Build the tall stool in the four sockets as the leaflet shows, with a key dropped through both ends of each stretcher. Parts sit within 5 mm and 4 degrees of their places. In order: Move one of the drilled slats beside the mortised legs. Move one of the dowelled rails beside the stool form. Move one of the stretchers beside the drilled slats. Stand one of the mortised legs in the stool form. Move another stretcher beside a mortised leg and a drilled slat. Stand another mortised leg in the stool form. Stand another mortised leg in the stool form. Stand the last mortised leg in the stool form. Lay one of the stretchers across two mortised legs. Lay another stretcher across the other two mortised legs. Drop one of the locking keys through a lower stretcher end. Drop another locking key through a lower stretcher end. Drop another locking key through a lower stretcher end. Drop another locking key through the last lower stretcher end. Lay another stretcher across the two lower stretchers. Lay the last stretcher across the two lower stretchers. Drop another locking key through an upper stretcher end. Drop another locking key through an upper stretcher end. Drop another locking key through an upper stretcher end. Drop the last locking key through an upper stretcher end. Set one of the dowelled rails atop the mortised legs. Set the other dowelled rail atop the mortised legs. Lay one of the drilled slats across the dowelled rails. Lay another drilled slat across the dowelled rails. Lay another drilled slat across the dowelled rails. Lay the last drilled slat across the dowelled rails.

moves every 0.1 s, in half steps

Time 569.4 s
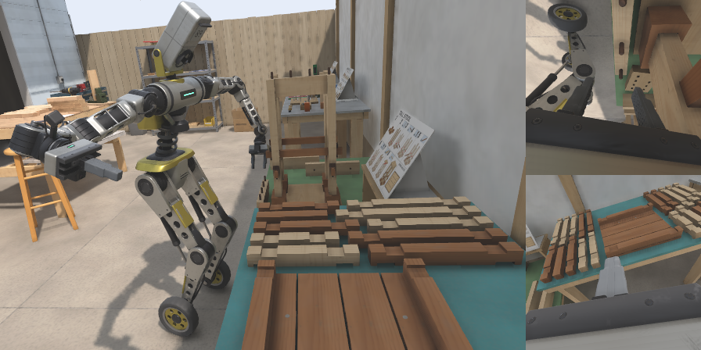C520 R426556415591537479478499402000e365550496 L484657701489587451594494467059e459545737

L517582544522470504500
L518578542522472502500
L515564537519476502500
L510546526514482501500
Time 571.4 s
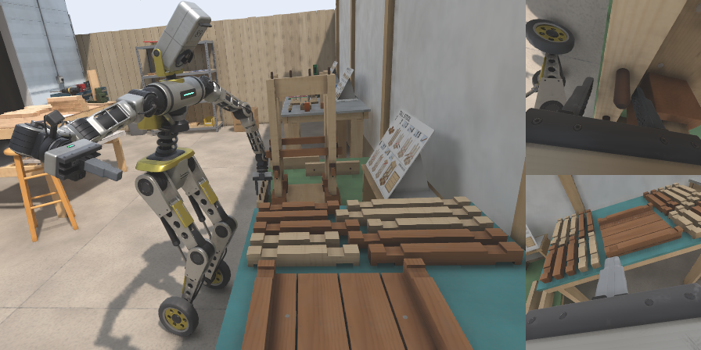C520 R426556415591537479478498402000e365549496 L487699703496594466600500490059e468578719

hold
hold
L500498500500498500460
L500500500500498500460
L500500500500500500460
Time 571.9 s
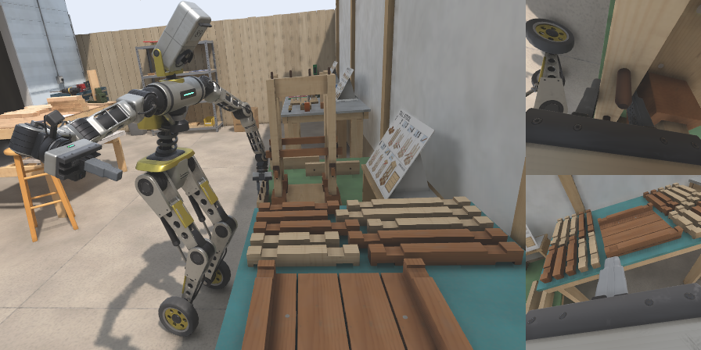C520 R426556415591537479478498402000e365549496 L487698703496594466600500491038e468578719

hold
L502494501
L502482501
L502462501
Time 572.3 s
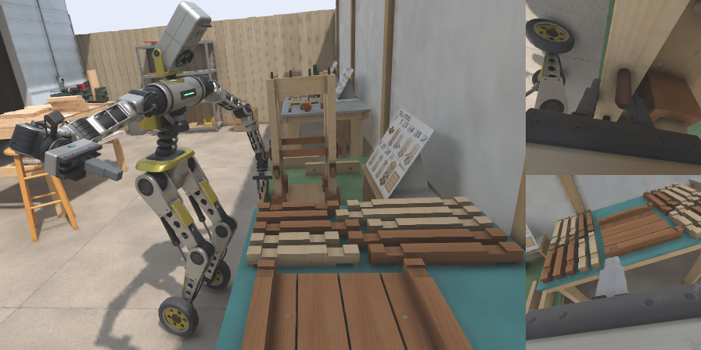C520 R426556415591537479478498402000e365550496 L487696703496594466600501491038e468576720

L500438500e514436531
L500438500e514440528
L500466500
hold
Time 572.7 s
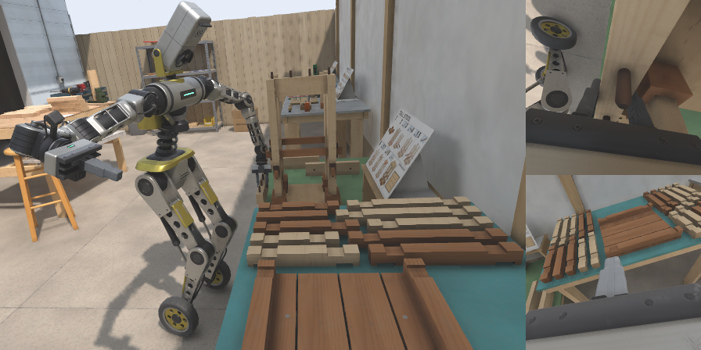C520 R426556415591537479478498402000e365550496 L487687703496594466600501491038e470566725

hold
hold
hold
Le488504509
Le480506512
